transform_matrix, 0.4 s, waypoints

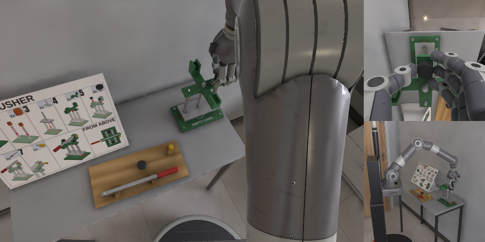R 681 -22 225, 0 0 -100, -95 -32 0, 28, tips 0 -25 176, 30 20 177, 0 27 178, -30 20 177. Base. Camera 169 170 804, 49 -8 -87, -4 -100 7
matrix: 0.317 -0.948 0.003 0.681 -0.948 -0.317 0.003 -0.022 -0.002 -0.004 -1.000 0.225; gripper: 0.028; thumb: 0.000 -0.025 0.176; index: 0.030 0.020 0.177; middle: 0.000 0.027 0.178; ring: -0.030 0.020 0.177
base: 0.000 0.000 0.000

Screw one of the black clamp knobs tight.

matrix: -0.148 -0.989 0.005 0.680 -0.989 0.148 0.002 -0.023 -0.002 -0.005 -1.000 0.224; gripper: 0.014; thumb: 0.000 -0.024 0.175; index: 0.030 0.019 0.177; middle: 0.000 0.025 0.178
